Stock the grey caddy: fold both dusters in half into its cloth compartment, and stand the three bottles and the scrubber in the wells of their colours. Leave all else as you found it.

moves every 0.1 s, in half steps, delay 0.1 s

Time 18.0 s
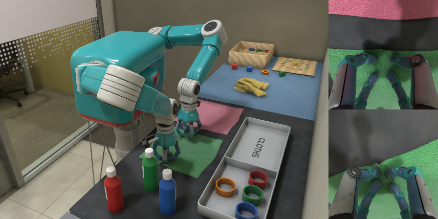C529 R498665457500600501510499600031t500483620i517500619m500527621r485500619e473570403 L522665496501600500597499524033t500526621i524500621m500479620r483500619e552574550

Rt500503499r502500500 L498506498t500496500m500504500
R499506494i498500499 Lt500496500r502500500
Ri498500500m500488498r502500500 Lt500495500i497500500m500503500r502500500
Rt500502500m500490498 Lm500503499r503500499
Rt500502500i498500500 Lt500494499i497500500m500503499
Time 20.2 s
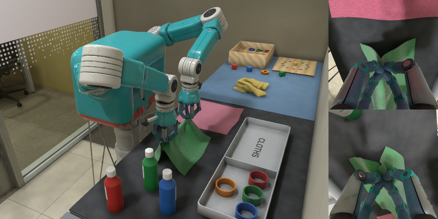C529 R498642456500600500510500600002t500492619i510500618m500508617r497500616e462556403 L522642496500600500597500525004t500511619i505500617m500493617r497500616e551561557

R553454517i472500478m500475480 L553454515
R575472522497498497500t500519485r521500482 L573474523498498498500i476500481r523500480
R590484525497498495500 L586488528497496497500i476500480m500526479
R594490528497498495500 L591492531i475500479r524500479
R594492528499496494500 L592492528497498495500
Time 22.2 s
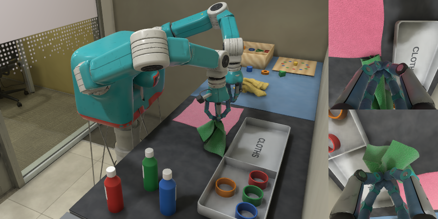C529 R546630468509599495506504600001t500493620i510500619m500507618r497500616e490554424 L568630508508600495596494529002t500508624i506500625m500492625r494500624e561561582

hold
hold
Lm500510495
Li492500495r508500495
hold
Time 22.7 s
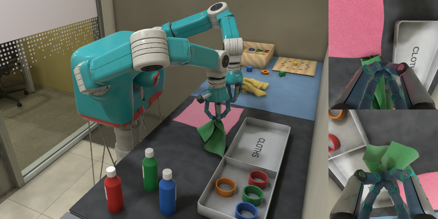C529 R546630468509599495506504600001t500493620i510500619m500507618r497500616e490554424 L568630508508600495596494529002t500508624i506500625m500492625r494500625e561561582

hold
Lt500495497i492500496
Lm500509495
Lr507500496
hold
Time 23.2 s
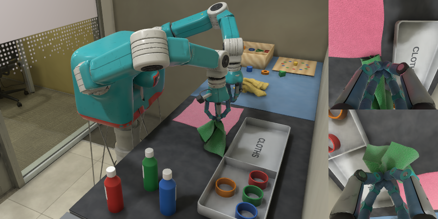C529 R546630468509599495506504600001t500493620i510500619m500507618r497500616e490554424 L568630508508600495596494529002t500508624i506500624m500492625r494500624e561561582

hold
hold
hold
hold
hold
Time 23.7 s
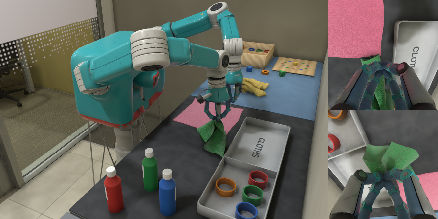C529 R546630468509599495506504600001t500493620i510500619m500507618r497500616e490554424 L568630508508600495596494529002t500508624i506500624m500492625r494500624e561561582

Lm500508495
hold
Li493500496
Lt500495497m500508496r506500496
hold
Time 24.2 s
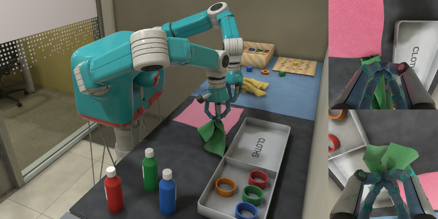C529 R546630468509599495506504600001t500493620i510500619m500507618r497500616e490554424 L568630508508600495596494529002t500508624i506500624m500492624r494500624e561561582

Lt500496497
hold
hold
hold
hold
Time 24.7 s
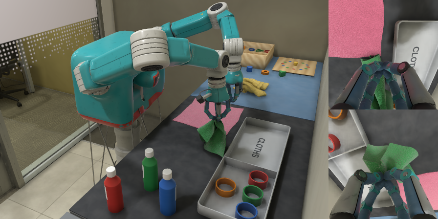C529 R546630468509599495506504600001t500493620i510500619m500507618r497500616e490554424 L568630508508600495596494529003t500508623i506500624m500492624r494500623e561561582

hold
hold
hold
hold
Lm500507496
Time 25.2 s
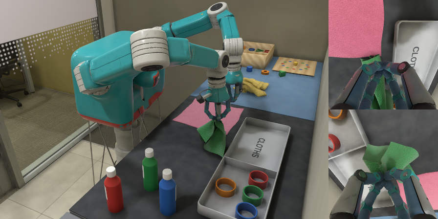C529 R546630468509599495506504600001t500493620i510500619m500507618r497500616e490554424 L568630508508600495596494529003t500508623i506500624m500492624r494500623e561561582

Li494500496
hold
hold
hold
hold
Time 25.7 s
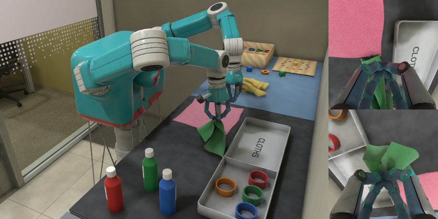C529 R546630468509599495506504600001t500493620i510500619m500507618r497500616e490554424 L568630508508600495596494529003t500508623i506500623m500492624r494500623e561561582

Lr505500497
hold
hold
hold
hold
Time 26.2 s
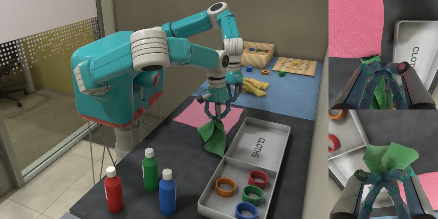C529 R546630468509599495506504600001t500493620i510500619m500507618r497500616e490554424 L568630508508600495596494529003t500508623i506500623m500492624r494500623e561561582

Lt500496498
hold
hold
hold
Li494500497
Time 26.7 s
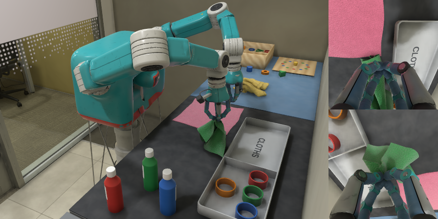C529 R546630468509599495506504600001t500493620i510500619m500507618r497500616e490554424 L568630508508600495596494529003t500508623i506500623m500492624r494500623e561561582

hold
hold
Lm500506497
hold
Lr505500497
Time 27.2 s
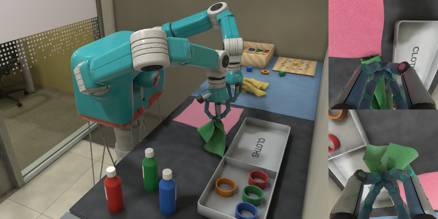C529 R546630468509599495506504600001t500493620i510500619m500507618r497500616e490554424 L568630508508600495596494529003t500508623i506500623m500492624r494500623e561561582

hold
hold
Lm500506496
Li495500497
hold
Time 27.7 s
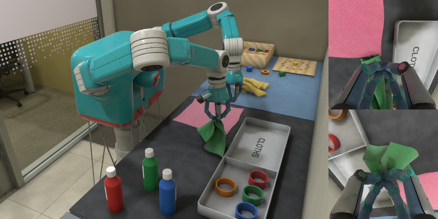C529 R546630468509599495506504600001t500493620i510500619m500507618r497500616e490554424 L568630508508600495596494529003t500508623i506500623m500492624r494500623e561561582

Lm500506497
hold
hold
Lt500499500i500500499m500501500r499500500
Li500500499
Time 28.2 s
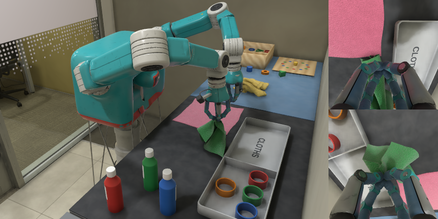C529 R546630468509599495506504600001t500493620i510500619m500507618r497500616e490554424 L568630508508600495596494529003t500508623i506500623m500492623r494500623e561561582

Lt500498500i499500500
Li499500500
Lt500498499i500500499m500501499r500500499
Lt500498497i498500496m500504496r502500497
Li497500497
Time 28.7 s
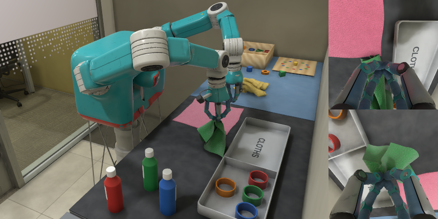C529 R546630468509599495506504600001t500493620i510500619m500507618r497500616e490554424 L568630508508600495596494529004t500508624i508500624m500491624r492500623e561561582

hold
R498500500 L496500501t500500499i499500499m500501499r500500499
R496502499502498500500 L493504497500498500500t500508501i508500501m500493501r492500501
R493508495504498499500 L486508493500496500500t500517501i518500502m500482502r482500502
R490512492506496499500 L477514487500494500500t500518501i521500502m500480501r479500502
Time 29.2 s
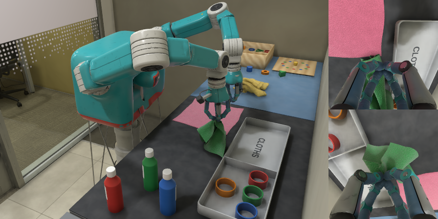C529 R545630468509599496506504600001t500493620i510500619m500507618r497500616e489554424 L567631508508600495595494529007t500510622i509500622m500490622r491500621e561561581

R488516490508494498500 L471520482500492500500i515500501r485500501
R488518490508494498500 L469522482500490500500m500493500
R488520490508494498500 L467522483500490500500t500501500i502500500r498500500
R485520489508494498500 L467522481500490500500
R485520489507494496500 L467522481500490500500
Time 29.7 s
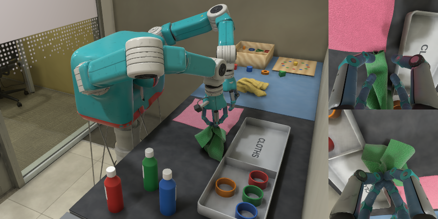C529 R543635465510599503501497600001t500493620i510500619m500507618r497500616e486557418 L560636503508600495593494537043t500528623i528500623m500472623r472500623e560562575

R487520489507494496500 L467522481500490500500m500501500r501500500
R485520489508494498500 L469522482500492500500
R485520489510494498500 L469522482500492500500i499500500
R487520489510494498500 L469522480500490500500t500499500m500501500r501500500
R488518490507494496500 L469522482500490500500
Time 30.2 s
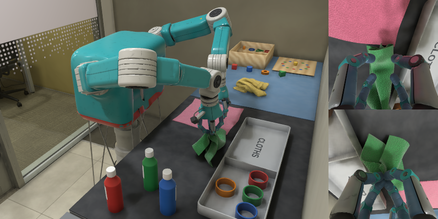C529 R539641462512599512495489599001t500493620i510500619m500507618r497500616e482562412 L552643498508600496589494545042t500528623i528500623m500473623r472500623e558564567

R490516492505496497500 L474518485500492500500
R491512496504496499500 L481512490
R495506497 L488506494500498500500
hold
hold
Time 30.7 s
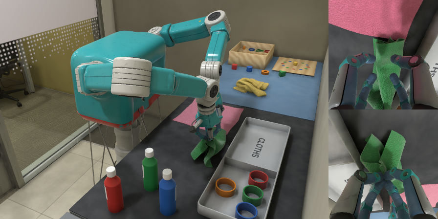C529 R537645460513598517491484598001t500493619i510500619m500507618r497500616e479565408 L546647494508600497586494550040t500527623i527500623m500473623r473500623e556566561

L498498500
hold
L496504501
L494514499
L492526500500500502500
L487540499501502504500
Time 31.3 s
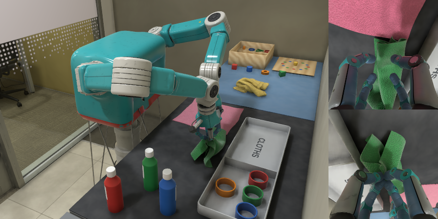C529 R537645460513598517491484598001t500493619i510500619m500507618r497500616e479565408 L545650494508600497586495550040t500527623i527500623m500473623r473500623e556567561

L488546501501502504500
L490538500501502504500
L494530499
L498526500
L498522500
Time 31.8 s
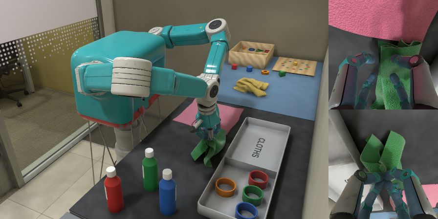C529 R537645460513598517491484598001t500493619i510500619m500507618r497500616e479565408 L543660494505600498587497549040t500527623i527500623m500473623r473500623e557574558

L498514500
L498506500
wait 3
L498500500
L498502500
hold
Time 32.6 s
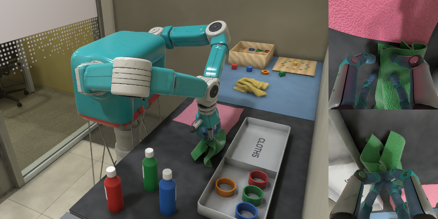C529 R537645460513598517491484598001t500493619i510500619m500507618r497500616e479565408 L543663494505600498587497549040t500527623i527500623m500473623r473500623e557576557

hold
hold
L498502502500500498500t500495500i495500500m500505500r504500500
L500502502
L500502500499500496500t500495500i495500500m500505500r504500500
Lt500495500i494500500m500506500r505500500
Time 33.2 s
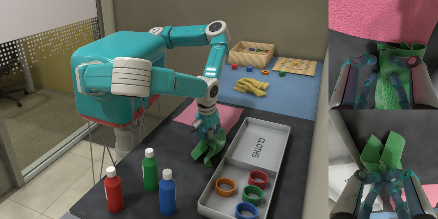C529 R537645460513598517491484598001t500493619i510500619m500507618r497500616e479565408 L543663494506600497587496549033t500524623i523500623m500477623r475500623e557576557

L500502500499500496500t500495500i494500500m500506500
L502504502t500494500i494500500m500506500r505500500
L502504502500500498500t500494500i494500500m500506500r505500500
Lt500494500i494500500m500506500r505500500
Lt500493499i494500499m500506499r506500499
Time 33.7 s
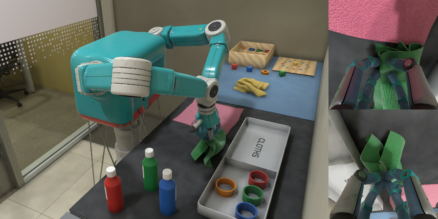C529 R537645460513598517491484598001t500493619i510500619m500507618r497500616e479565408 L544663494509599496587494549020t500518624i516500624m500485624r479500624e556576557

L502504500t500498499i493500499m500506499r506500499
Li493500499m500506499r507500499
L502504502t500500499i493500499m500505500
Li493500499m500505500r504500499
L502504502i493500499m500506499r501500499
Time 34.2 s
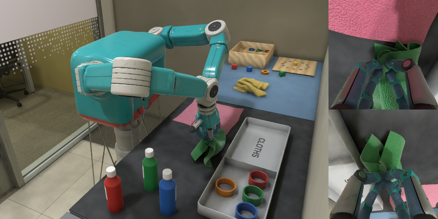C529 R537645460513598517491484598001t500493619i510500619m500507618r497500616e479565408 L544663493509599496587494549011t500515623i510500624m500491624r483500624e556576557

Li493500500m500508501
L503504503i492500501m500508501
Li491500500m500509500
Lt500497499i491500495m500509495r505500498
Lt500493497i486500489m500515491r510500496
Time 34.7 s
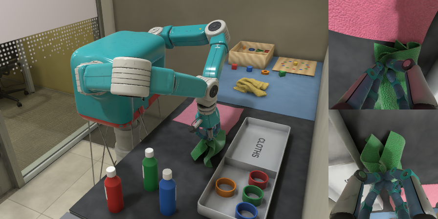C529 R537645460514598517491484598001t500493619i510500619m500507618r497500616e479565408 L544663493509600496587494549007t500515623i507500628m500494628r483500623e556576557

L502506502t500492496i483500487m500518489r512500494
hold
Li484500490r507500497
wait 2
Lt500488493i475500481m500528481r516500490
L505502503t500479486i464500467m500539466r527500479
R498498500 L505496503t500476482i461500460m500543458r530500474
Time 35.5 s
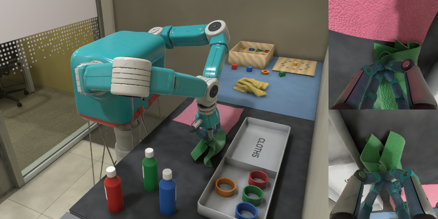C529 R537645460513598517491484598001t500493619i510500619m500507618r497500616e479565408 L544663493509600496587494549004t500512621i505500625m500495626r490500620e556576557

L502490502t500476483
R498494502 L503478503i462500461
R499490504 L504466507500502500500
R501482512497504503500 L510454516500504502500
R500476518493506506500 L518446527502508502500
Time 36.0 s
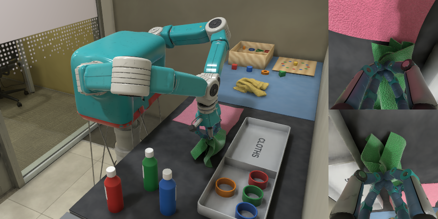C529 R537644461513598516492485598001t500493619i510500619m500507618r497500616e479565408 L546658495509600497588494548002t500512621i505500624m500496626r491500620e557573559

R499470525491508506500 L529442537502512502500
R500468529489508507500 L532440544503514503500
R500466529489508507500 L533438546503514503500
R500466529489510507500 L532438544503514503500
R500468529489510507500 L532440542503512503500
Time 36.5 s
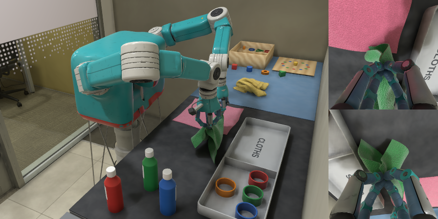C529 R538635467508599507500493600001t500493620i510500619m500507618r497500616e484558415 L554642505506600498593495537002t500512621i505500624m500496626r491500620e560565572

R500472527491508506500 L528446541503512503500
R499478521493506506500 L521458530500510502500
R498484511495504503500t500519485 L515472519500506502500
L507486511
hold
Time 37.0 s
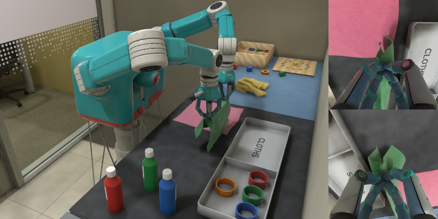C529 R538629473504600499506500600001t500493619i510500619m500507618r497500616e488553423 L560630513503600498596498529002t500511621i505500624m500496626r491500620e561560584

hold
hold
hold
hold
hold
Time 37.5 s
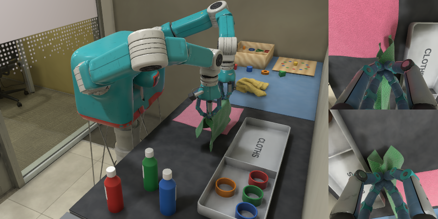C529 R538629473504600500506500600001t500493619i510500619m500507618r497500616e488553423 L560630513503600498596498529002t500511621i505500624m500496626r491500620e561559585

hold
hold
hold
hold
hold
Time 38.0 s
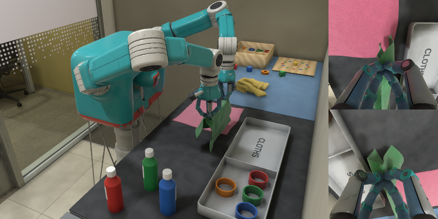C529 R538629473504600500506500600001t500493619i510500619m500507618r497500616e488553423 L560630513503600498596498529002t500511621i505500624m500496626r491500620e561559585

hold
hold
hold
hold
hold
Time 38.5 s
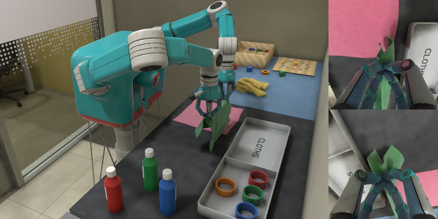C529 R538629473504600500506500600001t500493619i510500619m500507618r497500616e488553423 L560630513503600498596498529002t500511621i505500624m500496626r491500620e561559585

hold
hold
hold
hold
hold
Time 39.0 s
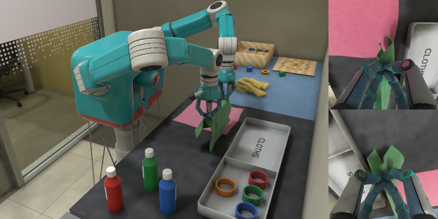C529 R538629473504600500506500600001t500493619i510500619m500507618r497500616e488553423 L560630513503600498596498529002t500511621i505500624m500496626r491500620e561559585

hold
hold
hold
hold
hold
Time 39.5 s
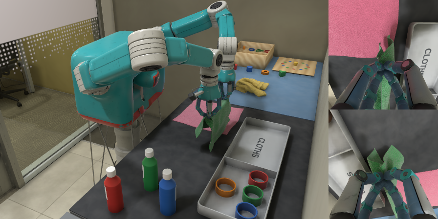C529 R538629473504600500506500600001t500493619i510500619m500507618r497500616e488553423 L560630513503600498596498529002t500511621i505500624m500496626r491500620e561559585

hold
hold
hold
hold
R511496493498500498500 L514496499499500496500
R526494488495500497500 L531492493499500494500
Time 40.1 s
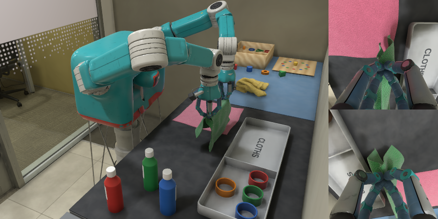C529 R538629473504600500506500600001t500493619i510500619m500507618r497500616e488553423 L560630513503600498596498529002t500511621i505500624m500496626r491500620e561559585

R545500482494500493500 L548498487498498490500
R560514474492500490500 L561510480495498487500
R561536470491500488500e524518517 L564534475493498487500
R557556469491500488500 L560556474493498487500
R552566468493498485500 L556568475495500485500
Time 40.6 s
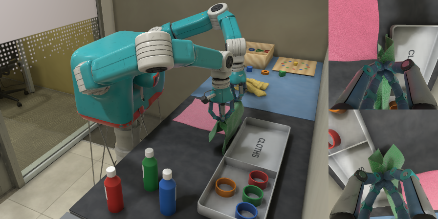C529 R551632468511599494507505600001t500493619i510500619m500507618r497500616e493556427 L573632508511599494595491529002t500511621i504500624m500496626r491500620e562563582

R552568466493500485500 L555568473493500485500
R551560464493500487500 L555562473493500487500
R552550466493500489500 L556552475495498487500
R553540463493500489500 L555538473495498487500
R553530463494500491500 L557528471495500489500
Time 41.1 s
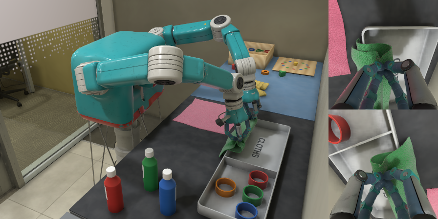C529 R566649460522597488507510599001t500493619i510500619m500507618r497500616e500567429 L589648500522597489594482530002t500512621i504500624m500496626r491500620e564574574

R553524463494500491500 L559524472496500491500
R553522463494500491500 L559524472494498491500
R551522464494500491500 L555522473494498491500
R546520467494500491500 L550522476496500491500
R535514474494500493500 L539516483498500492500
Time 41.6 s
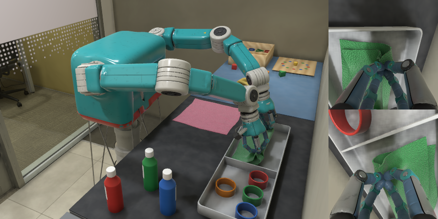C529 R582655452529594484508514599001t500493619i510500619m500507618r497500616e505577433 L604655492529594484592477531002t500512621i504500624m500496626r491500620e562585565

R522508481 L526510490499498494500
R510504488 L515504495
hold
hold
hold
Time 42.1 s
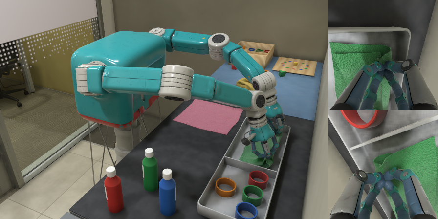C529 R588658448532593482509516598001t500493619i510500619m500507618r497500616e507581436 L610657488533593483591474531002t500512621i504500624m500496626r491500620e559590560

L501498504i462500462
R497498495t500514490i477500485m500480486r515500488 L501496504t500482487i469500471m500534469r524500482
R497496495t500500499i493500497m500496498r499500500 Lt500496496i491500489m500509490r507500495
R497496495t500487503i509500503m500512504r484500506 L501496504t500508501i513500498m500487496r490500502
R497496495t500484504i512500504m500515505r480500507 Lt500511503i518500500m500481498r487500504
Rt500485503i513500504m500516505r482500506 Lt500512503i520500501m500481499r485500504
